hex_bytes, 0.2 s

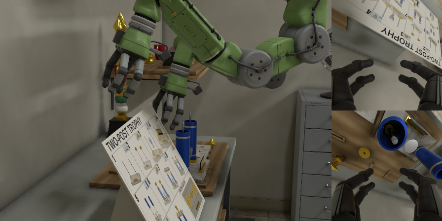R -7 338 1539, -31 95 -12, 36 0 -93, 58, tips 19 -37 147, 18 37 147, -18 37 147, -18 -37 147. L -116 187 1164, -38 92 -12, 31 1 -95, 54, tips 18 35 134, 18 -35 134, -18 -34 134, -18 35 134. Base. Camera 1270, 0 19 98, 100 0 0

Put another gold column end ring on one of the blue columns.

85367098A7F87FC7E58A680080080080080080080080080080080080080080080080080080091E800800800800800800800800800800800800800800800
